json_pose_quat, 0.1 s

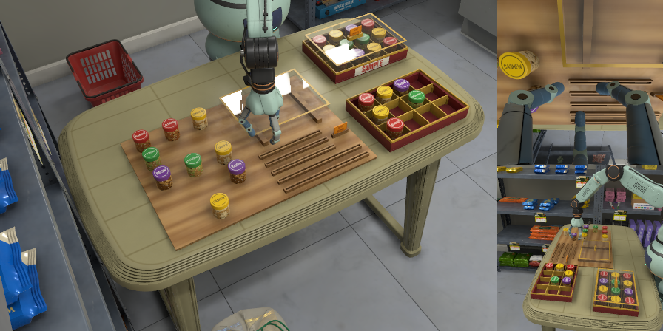R 519 -250 94, 1 0 -100, 50 87 0, 56, tips 0 -36 147, 31 18 146, -31 18 147. Base. Camera 1420 -711 1048, -62 28 -73, 47 88 -6
{"arm": {"position": [0.519, -0.250, 0.094], "rotation": [0.004, 0.257, 0.966, 0.001], "gripper": 0.056, "thumb": [0.000, -0.036, 0.147], "index": [0.031, 0.018, 0.146], "middle": [-0.031, 0.018, 0.147]}, "base": [0.000, 0.000, 0.000]}

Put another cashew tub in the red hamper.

{"arm": {"position": [0.502, -0.295, 0.094], "rotation": [0.003, 0.260, 0.966, 0.000], "gripper": 0.057}}
